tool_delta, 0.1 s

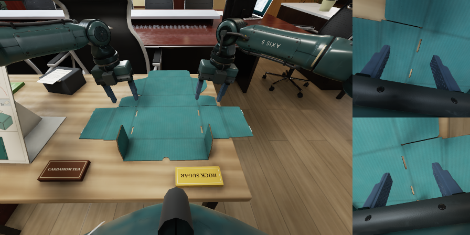R 114 323 441, -15 99 -2, 99 15 2, 70. L -182 323 436, 14 99 -1, 99 -14 2, 70. Base. Head 0 44. Camera 397, 0 69 72, 100 0 0

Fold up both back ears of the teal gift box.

R546523518493501500500 L546478518507501500500 B500500500 E501500
